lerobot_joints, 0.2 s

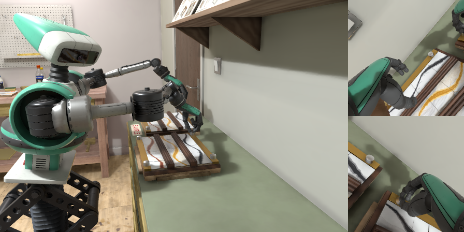R joints 102 0 -92 73 55 -79 77, 583 130 82, 2 0 -100, 100 0 2, 5, tips 16 37 124, 24 57 125, 6 56 123, -10 40 66, -21 39 60. L joints 112 75 -89 90 95 -66 -4, 569 395 172, 0 1 -100, -95 32 0, 65, tips 15 -7 124, 24 -87 125, 6 -87 125, -10 -40 66, -21 -40 59. Torso joints 204. Base. Camera 247 -1042 463, 20 95 -25, 98 -21 -2
{"right_j1.pos": 102.0, "right_j2.pos": -0.4, "right_j3.pos": -91.6, "right_j4.pos": 72.5, "right_j5.pos": 55.5, "right_j6.pos": -78.8, "right_j7.pos": 76.9, "right_grip.pos": 5, "right_thumb_x.pos": 15.7, "right_thumb_y.pos": 36.8, "right_thumb_z.pos": 123.6, "right_index_x.pos": 23.7, "right_index_y.pos": 57.4, "right_index_z.pos": 125.4, "right_middle_x.pos": 6.4, "right_middle_y.pos": 56.2, "right_middle_z.pos": 122.7, "right_ring_x.pos": -10.1, "right_ring_y.pos": 40.1, "right_ring_z.pos": 66.1, "right_little_x.pos": -21.4, "right_little_y.pos": 39.1, "right_little_z.pos": 59.7, "left_j1.pos": 112.0, "left_j2.pos": 75.3, "left_j3.pos": -88.7, "left_j4.pos": 89.8, "left_j5.pos": 95.2, "left_j6.pos": -66.1, "left_j7.pos": -3.9, "left_grip.pos": 68, "left_thumb_x.pos": 14.5, "left_thumb_y.pos": -6.6, "left_thumb_z.pos": 124.1, "left_index_x.pos": 23.7, "left_index_y.pos": -86.7, "left_index_z.pos": 125.3, "left_middle_x.pos": 6.4, "left_middle_y.pos": -86.8, "left_middle_z.pos": 125.1, "left_ring_x.pos": -9.7, "left_ring_y.pos": -40.0, "left_ring_z.pos": 65.8, "left_little_x.pos": -21.5, "left_little_y.pos": -39.6, "left_little_z.pos": 59.2, "t1.pos": 204.0, "forward.pos": 0.0, "left.pos": 0.0, "turn_left.pos": 0.0}

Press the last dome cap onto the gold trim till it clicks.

{"right_j1.pos": 101.1, "right_j2.pos": -0.6, "right_j3.pos": -92.3, "right_j4.pos": 72.3, "right_j5.pos": 55.5, "right_j6.pos": -78.4, "right_j7.pos": 77.0, "right_grip.pos": 3, "right_thumb_x.pos": 15.5, "right_thumb_y.pos": 37.7, "right_thumb_z.pos": 122.7, "right_index_x.pos": 22.9, "right_index_y.pos": 55.7, "right_index_z.pos": 124.2, "right_middle_x.pos": 6.4, "right_middle_y.pos": 56.1, "right_middle_z.pos": 124.2, "right_ring_x.pos": -10.1, "right_ring_y.pos": 40.1, "right_ring_z.pos": 63.2, "right_little_x.pos": -21.3, "right_little_y.pos": 39.1, "right_little_z.pos": 56.9, "left_j1.pos": 112.0, "left_j2.pos": 75.0, "left_j3.pos": -88.6, "left_j4.pos": 89.3, "left_j5.pos": 95.3, "left_j6.pos": -66.2, "left_j7.pos": -4.1, "left_grip.pos": 68, "left_thumb_x.pos": 14.7, "left_thumb_y.pos": -7.2, "left_thumb_z.pos": 124.0, "left_index_x.pos": 23.7, "left_index_y.pos": -86.2, "left_index_z.pos": 125.3, "left_middle_x.pos": 6.3, "left_middle_y.pos": -86.4, "left_middle_z.pos": 125.1, "left_ring_x.pos": -9.8, "left_ring_y.pos": -40.2, "left_ring_z.pos": 65.8, "left_little_x.pos": -21.3, "left_little_y.pos": -39.6, "left_little_z.pos": 58.5, "t1.pos": 203.0, "forward.pos": -0.1, "left.pos": 0.0, "turn_left.pos": 0.0}
